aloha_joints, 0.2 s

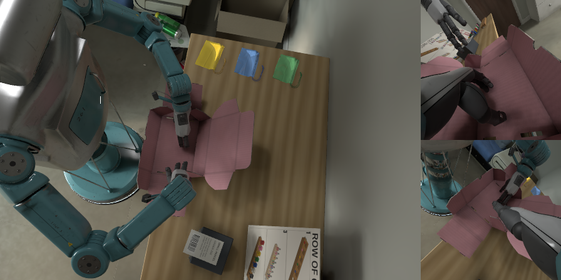R joints 59 38 -44 104 74 -101 -40, 454 -207 931, 2 -36 -93, -2 93 -36, 30, tips 56 104 74, 27 143 97, 4 154 101. L joints 42 27 -55 107 51 -66 -12, 423 29 817, 0 -1 -100, -36 93 -1, 64, tips 16 -7 124, 21 -87 125, 4 -85 125. Torso joints 293. Base. Camera 501 -336 1919, 3 31 -95, 99 15 8
[0.728, 0.474, -0.957, 1.863, 0.891, -1.155, -0.204, 0.66, 0.016, -0.007, 0.124, 0.021, -0.087, 0.125, 0.004, -0.085, 0.125, 1.032, 0.668, -0.776, 1.816, 1.299, -1.765, -0.702, 0.31, 0.056, 0.104, 0.074, 0.027, 0.143, 0.097, 0.004, 0.154, 0.101, 0.293, 0.000, 0.000, 0.000]

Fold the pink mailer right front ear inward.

[0.714, 0.477, -0.963, 1.846, 0.885, -1.137, -0.218, 0.66, 0.015, -0.009, 0.124, 0.021, -0.088, 0.125, 0.004, -0.085, 0.125, 0.919, 0.820, -0.727, 1.996, 1.352, -1.732, -0.668, 0.31, 0.056, 0.104, 0.075, 0.027, 0.143, 0.097, 0.004, 0.154, 0.101, 0.291, 0.000, 0.000, 0.000]
